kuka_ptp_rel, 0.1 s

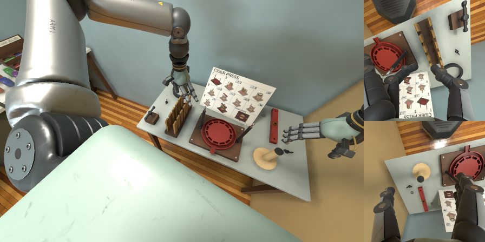R joints 131 44 -132 112 -69 23 61, 497 -274 370, -1 0 -100, 0 100 0, 126, tips 0 -75 145, 23 74 147, 0 74 147, -23 74 147. L joints 122 48 -127 109 -72 16 40, 507 290 329, 0 -1 -100, 29 96 0, 26, tips 0 23 145, 23 -103 129, 0 -21 147, -23 -100 132. Torso joints 840. Base. Camera 114 37 792, 45 28 -85, 52 -85 0

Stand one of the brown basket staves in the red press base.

R: PTP_REL {A1 0.01, A2 -0.01, A3 0.02, A4 0.04, A5 -0.01, A6 0.00, A7 0.05}
L: PTP_REL {A1 -0.36, A2 1.42, A3 0.10, A4 1.47, A5 1.09, A6 -2.12, A7 1.41}
L: GRIP(26.3)
